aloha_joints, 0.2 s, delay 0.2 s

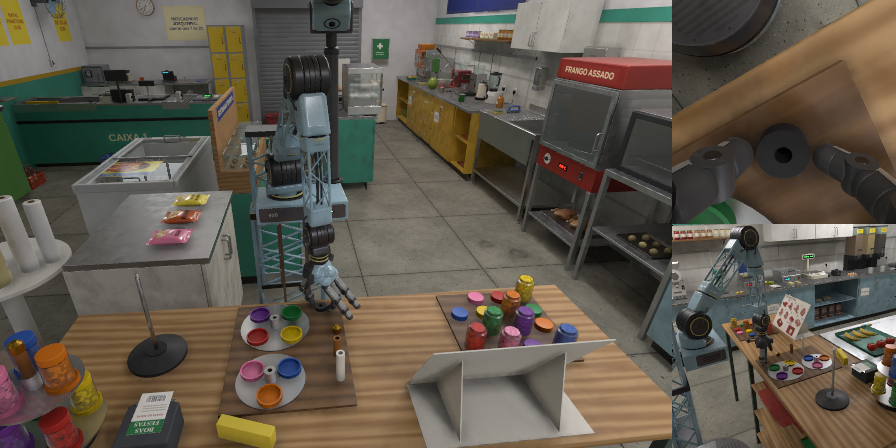R joints -13 37 1 140 -3 3 -39, 449 91 34, -1 0 -100, 57 82 0, 43, tips 0 -35 176, 30 124 157, 0 32 178, -30 124 157. Torso joints 649. Base. Camera 1557 -8 899, -89 12 -45, 14 99 0
[-0.219, 0.654, 0.009, 2.444, -0.059, 0.049, -0.681, 0.28, 0.000, -0.035, 0.176, 0.030, 0.124, 0.157, 0.000, 0.032, 0.178, -0.030, 0.124, 0.157, 0.649, 0.000, 0.000, 0.000]

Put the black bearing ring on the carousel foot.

[-0.220, 0.655, 0.008, 2.444, -0.059, 0.050, -0.681, 0.13, 0.000, -0.027, 0.176, 0.030, 0.124, 0.157, 0.000, 0.023, 0.178, -0.030, 0.124, 0.157, 0.649, 0.000, 0.000, 0.000]
